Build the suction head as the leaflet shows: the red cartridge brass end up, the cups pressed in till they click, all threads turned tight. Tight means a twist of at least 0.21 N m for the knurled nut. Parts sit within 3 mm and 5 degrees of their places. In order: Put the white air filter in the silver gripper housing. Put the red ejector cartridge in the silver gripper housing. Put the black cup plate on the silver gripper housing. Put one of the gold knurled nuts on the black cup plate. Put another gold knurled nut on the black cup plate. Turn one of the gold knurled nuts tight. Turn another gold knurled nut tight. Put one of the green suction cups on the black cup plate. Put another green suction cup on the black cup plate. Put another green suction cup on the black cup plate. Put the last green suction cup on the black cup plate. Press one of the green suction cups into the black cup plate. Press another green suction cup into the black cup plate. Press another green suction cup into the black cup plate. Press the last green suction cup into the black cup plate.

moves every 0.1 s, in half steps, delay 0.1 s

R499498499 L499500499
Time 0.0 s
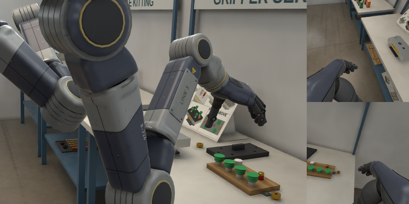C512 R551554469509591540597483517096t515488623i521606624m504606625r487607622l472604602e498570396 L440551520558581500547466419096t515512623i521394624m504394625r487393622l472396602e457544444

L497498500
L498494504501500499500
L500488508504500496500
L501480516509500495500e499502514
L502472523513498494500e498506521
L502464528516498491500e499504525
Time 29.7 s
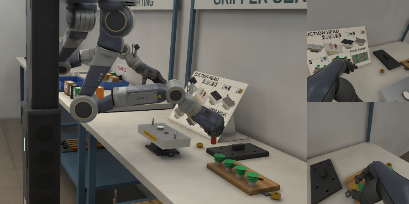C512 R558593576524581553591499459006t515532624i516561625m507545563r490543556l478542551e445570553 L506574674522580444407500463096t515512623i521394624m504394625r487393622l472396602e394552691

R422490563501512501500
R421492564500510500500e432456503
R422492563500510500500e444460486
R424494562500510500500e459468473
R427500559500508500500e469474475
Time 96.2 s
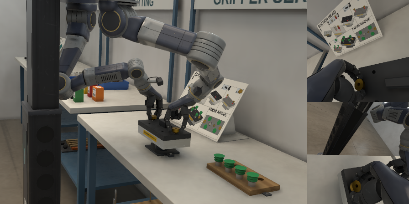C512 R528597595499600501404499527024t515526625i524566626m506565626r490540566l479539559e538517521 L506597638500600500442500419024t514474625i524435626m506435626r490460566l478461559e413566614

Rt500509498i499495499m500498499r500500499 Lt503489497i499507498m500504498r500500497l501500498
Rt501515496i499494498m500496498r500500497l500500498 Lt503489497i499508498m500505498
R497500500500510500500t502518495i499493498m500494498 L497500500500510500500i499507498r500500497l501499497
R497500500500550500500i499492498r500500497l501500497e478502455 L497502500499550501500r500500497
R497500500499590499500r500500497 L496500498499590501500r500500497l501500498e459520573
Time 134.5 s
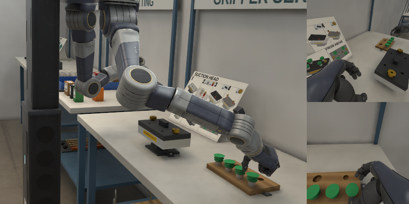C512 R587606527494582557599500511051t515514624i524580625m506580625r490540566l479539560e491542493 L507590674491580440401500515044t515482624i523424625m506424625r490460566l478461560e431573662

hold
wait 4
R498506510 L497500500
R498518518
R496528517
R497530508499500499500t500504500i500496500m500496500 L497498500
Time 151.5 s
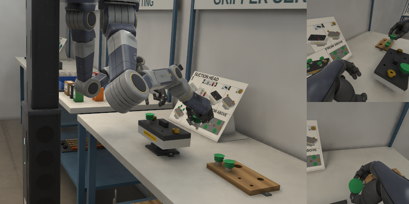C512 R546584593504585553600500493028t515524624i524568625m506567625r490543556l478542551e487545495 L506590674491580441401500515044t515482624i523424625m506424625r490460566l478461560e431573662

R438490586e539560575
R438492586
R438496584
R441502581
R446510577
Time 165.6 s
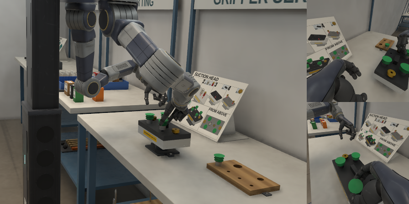C512 R516592599453586520540500592029t515523624i524568625m506567625r490543556l478542551e507530493 L506590674491580440401500515044t515482624i523424625m506424625r490460566l478461560e431573662

R499506499
R500506500
hold
hold
Rt501511498i499494499m500496499
Rt500504500i500498500m500498500
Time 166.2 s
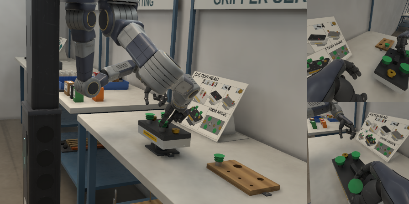C512 R516593599453586520540500592029t515523624i524568625m506567625r490543556l478542551e506531493 L506590674491580440401500515044t515482624i523424625m506424625r490460566l478461560e431573662

Rt500499500i500501500m500501500
Rt500498500i500502500m500502500
Rt500497500i500503500m500503500
Rt500496500i500504500m500504500
R497498500t500494500i500507500m500509500r500498503l500499501
Rt500496500i500506500r500498506l501498505
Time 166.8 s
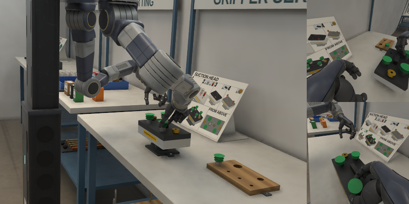C512 R516593599453586520540500592037t515519624i524572625m506570625r490543556l478542551e507531493 L506590674491580440401500515044t515482624i523424625m506424625r490460566l478461560e431573662

Ri500504500m500506500r500498506l500499504
Rr500500503l501499506
Ri500501500r500500502
Rr500500502l501499504
R497498500r500500502l500500502
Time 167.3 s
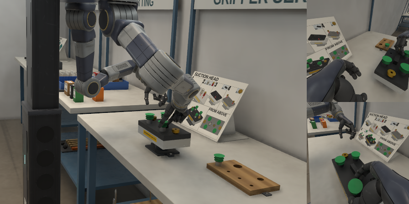C512 R516593599453586520540500592048t515515624i524578625m506579625r490540562l479539558e506531493 L506590674491580440401500515044t515482624i523424625m506424625r490460566l478461560e431573662

Rr500500502
R497496500t500498500i500502500m500501500r500500502
R497484500
R499472499t500499500
R507466493501504499500
R519468485500508500500
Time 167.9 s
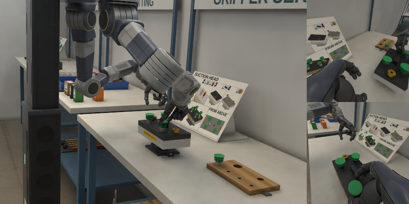C512 R516590599454586520540500592051t515514624i524580625m506579625r490540566l479539560e507529493 L506590674491580440401500515044t515482624i523424625m506424625r490460566l478461560e431573662

R542478472500514500500
R566492459501520501500e477492483
R576502450501526501500e472496485
R580510448500530500500e471504489
R580516448501532501500e473510492
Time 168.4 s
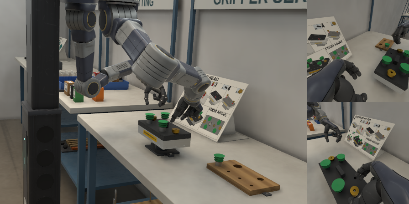C512 R531586591457586528554500584051t515514624i524580625m506579625r490540566l479539560e501526488 L506590674491580440401500515044t515482624i523424625m506424625r490460566l478461560e431573662

R580520448501534501500e478514496
R577524448500534500500e483514499
R576528450500534500500e490514504
R573534452500532500500e497518508
R570538455500530500500e502522511
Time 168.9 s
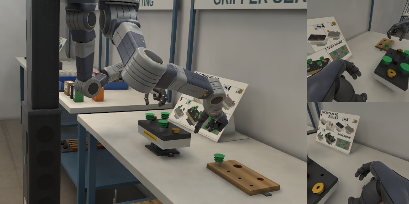C512 R554592577467585541578500563051t515514624i524580625m506579625r490540566l479539560e495530488 L506590674491580441401500515044t515482624i523424625m506424625r490460566l478461560e431573662

R558542463500524500500e505526514
R544544471500518500500e505528517
R525538483499512499500e502524514
R509528495499506499500e501518510
R500516500e500510506
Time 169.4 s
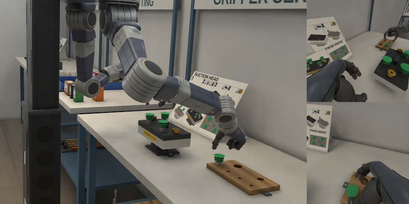C512 R569603568476585547589500545051t515514624i524580625m506580625r490540566l479539560e496537491 L507590674491580441401500515044t515482624i523424625m506424625r490460566l478461560e431573662

Re501502501
hold
hold
R492506510
R489518518
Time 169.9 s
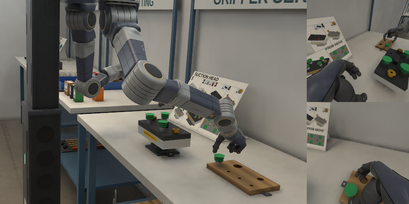C512 R569606568476585547590500544051t515514624i524580625m506580625r490540566l479539560e496538492 L506590674491580440401500515044t515482624i523424625m506424625r490460566l478461560e431573662

R491528517
R492534510t500505500i500496500m500496500
R494528503i500495500
R497518500t500505500i500495500m500496500
R499508499500502500500t500504500i500495500m500496500
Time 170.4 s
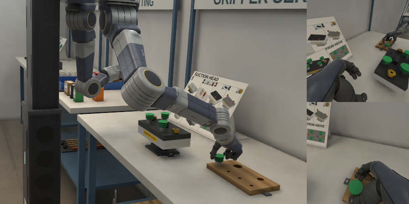C512 R567613571476585547589500545045t515517624i524577625m506577625r490540566l479539560e495543495 L507590674491580440401500515044t515482624i523424625m506424625r490460566l478461560e431573662

Rt500504500i500495500m500496500
Rt500504500i500495500m500496500
Rt500504500i500495500m500496500
R499500501t500504500i500495500m500496500
Rt500499500i499500500m500496501
